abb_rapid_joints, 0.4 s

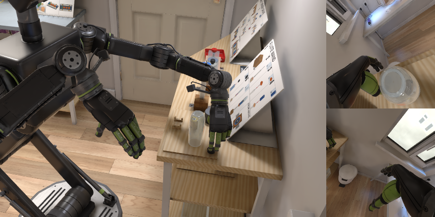R joints 104 53 -70 115 -102 97 -121, 461 -206 1105, 0 0 -100, 100 0 0, 96, tips 15 -12 123, 21 106 124, 4 106 125, -13 107 122, -28 104 102. L joints 70 32 -63 62 92 -69 -44, 609 164 864, -1 1 -100, -41 91 1, 51, tips 15 -14 124, 24 -80 126, 6 -80 125, -10 -40 66, -21 -39 60. Torso joints 363. Base. Camera 785 -693 1623, -32 74 -59, 91 42 3
T_ROB_R: MoveAbsJ [104.2,52.7,-70.3,114.9,-101.9,96.8,-120.9], vmax, fine, tool0;
T_ROB_R: g_MoveTo 96.0;
T_ROB_R: Set_thumb [14.9,-12.0,123.1];
T_ROB_R: Set_index [21.1,105.6,124.2];
T_ROB_R: Set_middle [3.9,106.3,125.3];
T_ROB_R: Set_ring [-12.6,106.7,121.6];
T_ROB_R: Set_little [-28.1,104.4,102.2];
T_ROB_L: MoveAbsJ [70.5,32.0,-62.6,62.2,92.3,-69.1,-44.1], vmax, fine, tool0;
T_ROB_L: g_MoveTo 51.2;
T_ROB_L: Set_thumb [15.1,-13.7,124.4];
T_ROB_L: Set_index [24.0,-80.1,125.7];
T_ROB_L: Set_middle [6.2,-79.7,125.0];
T_ROB_L: Set_ring [-9.8,-40.3,66.1];
T_ROB_L: Set_little [-21.2,-38.7,59.5];
Set_torso [362.8];
Set_base [0.0,0.0,0.0];

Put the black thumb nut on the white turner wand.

T_ROB_L: MoveAbsJ [69.2,32.1,-62.5,62.4,91.9,-67.9,-44.5], vmax, fine, tool0;
T_ROB_L: g_MoveTo 51.4;
T_ROB_L: Set_thumb [15.4,-13.4,124.4];
T_ROB_L: Set_index [24.1,-80.7,125.7];
T_ROB_L: Set_middle [6.2,-79.9,125.0];
T_ROB_L: Set_ring [-9.9,-40.3,65.9];
T_ROB_L: Set_little [-21.0,-38.8,59.1];
